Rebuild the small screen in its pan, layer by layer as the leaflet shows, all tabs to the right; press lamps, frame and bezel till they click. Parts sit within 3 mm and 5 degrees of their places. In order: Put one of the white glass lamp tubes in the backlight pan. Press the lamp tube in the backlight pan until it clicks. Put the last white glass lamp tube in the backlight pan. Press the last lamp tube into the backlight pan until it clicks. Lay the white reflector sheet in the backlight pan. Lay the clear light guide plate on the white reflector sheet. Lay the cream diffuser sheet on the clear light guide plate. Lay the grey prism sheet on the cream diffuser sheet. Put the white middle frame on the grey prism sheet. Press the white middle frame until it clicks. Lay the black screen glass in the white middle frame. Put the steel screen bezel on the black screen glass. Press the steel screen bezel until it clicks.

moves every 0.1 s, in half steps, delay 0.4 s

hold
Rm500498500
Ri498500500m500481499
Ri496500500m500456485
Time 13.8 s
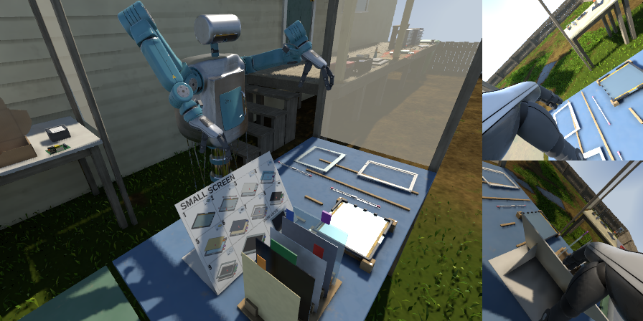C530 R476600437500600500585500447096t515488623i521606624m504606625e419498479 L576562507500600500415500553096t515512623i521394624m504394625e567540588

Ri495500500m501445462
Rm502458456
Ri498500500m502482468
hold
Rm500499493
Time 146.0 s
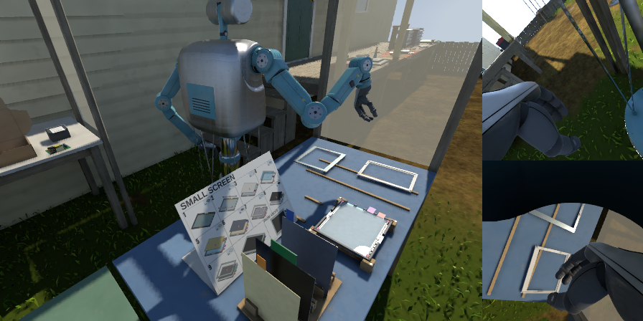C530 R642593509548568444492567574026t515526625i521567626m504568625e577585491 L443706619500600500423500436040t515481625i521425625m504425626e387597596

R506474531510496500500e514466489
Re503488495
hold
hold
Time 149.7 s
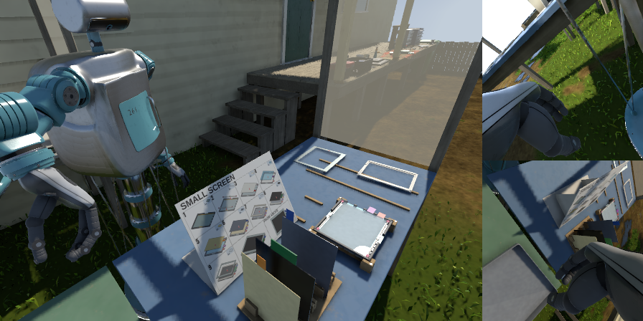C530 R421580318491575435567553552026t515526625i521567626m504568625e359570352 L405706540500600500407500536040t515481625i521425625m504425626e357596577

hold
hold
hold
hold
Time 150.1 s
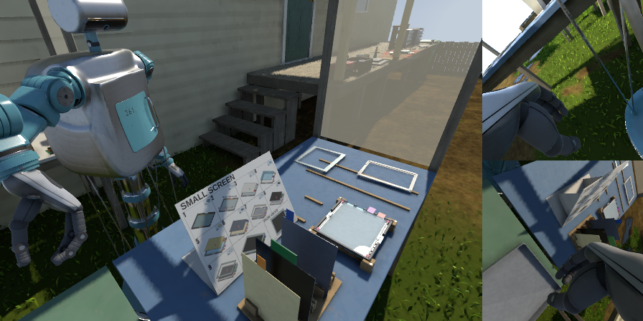C530 R420580318490575435567554551026t515526625i521567626m504568625e358570352 L405706540500600500407500537040t515481625i521425625m504425626e357596577

R526506508503496493500e495488495
R552512517506494487500e501486494
R573518523509490480500e511492496
R586520527510488476500e518498497
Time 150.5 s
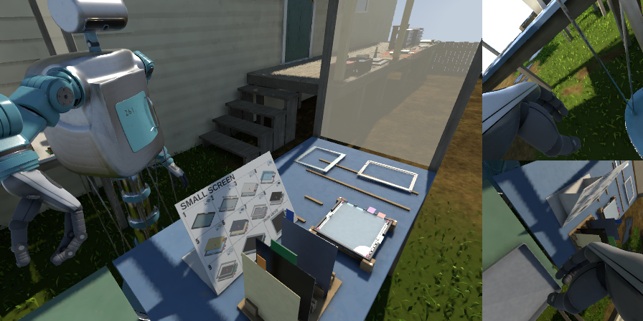C530 R420580318490575435567554551026t515526625i521567626m504568625e358570352 L405706540500600500407500537040t515481625i521425625m504425626e357596577

R593522530510488474500e524504498
R593522530512488474500e529510501
R593522530512486474500
R593522530512486474500
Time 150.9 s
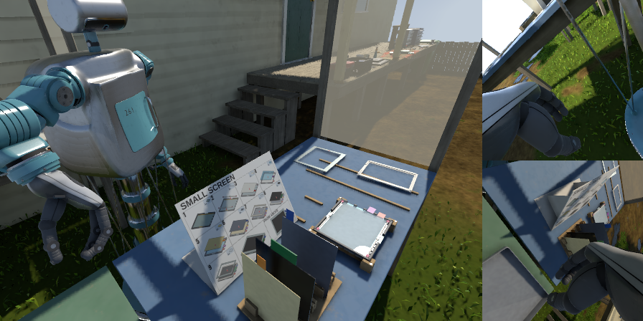C530 R435583322503579439570542558026t515526625i521567626m504568625e359568351 L405706540500600500407500537040t515481625i521425625m504425626e357596577

R595524530509488472500
R594524528509488472500
R595524530512486474500
R595522530512486474500
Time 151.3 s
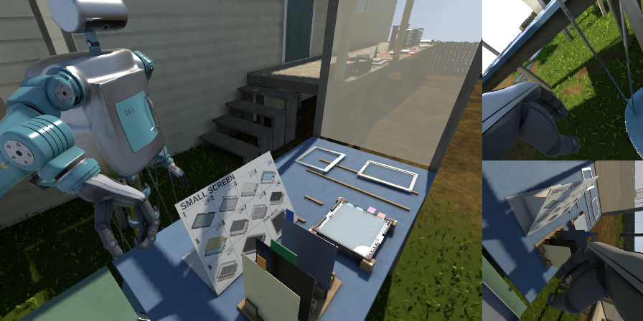C530 R455588329523581446570524567026t515526625i521567626m504568625e366570351 L405706540500600500407500537040t515481625i521425625m504425626e357596577

R595524530509486472500
R593524530510488474500
R593524530510488474500
R591524530510488474500
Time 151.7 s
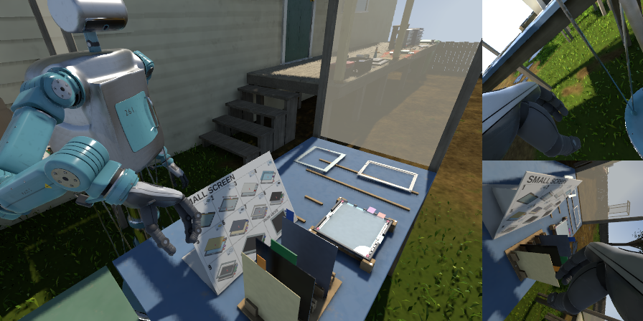C530 R476593335542579456567506574026t515526625i521567626m504568625e378576355 L405706540500600500407500537040t515481625i521425625m504425626e357596577

R578520527508490478500
R560514520505492483500
R532508510502496489500
R511504504
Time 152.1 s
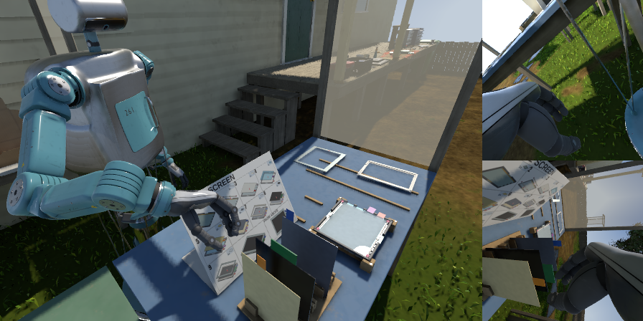C530 R496598342560573466560488579026t515526625i521567626m504568625e391582362 L405706540500600500407500537040t515481625i521425625m504425626e357596577

hold
hold
R507526493
R514550485
